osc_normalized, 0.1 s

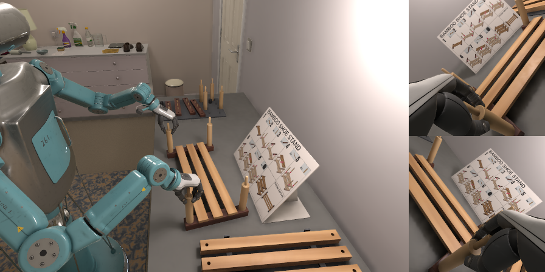R 568 -215 151, 2 2 -100, 94 33 3, 14, tips 14 32 124, 21 65 127, 4 57 124. L 536 223 153, 1 -1 -100, -99 16 -1, 17, tips 14 -30 124, 23 -63 125, 5 -61 125. Base. Camera 505 -759 767, 17 82 -55, 98 -20 0

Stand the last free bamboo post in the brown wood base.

[-0.002, -0.001, -0.012, 0.000, 0.000, 0.000, 1.00, 0.000, 0.000, 0.000, 0.000, 0.000, 0.000, 0.000, 0.000, 0.000, -0.001, 0.004, -0.014, 0.000, 0.000, 0.000, 0.97, 0.000, 0.000, 0.000, 0.000, 0.000, 0.000, 0.000, 0.000, 0.000, 0.000, 0.000, 0.000]
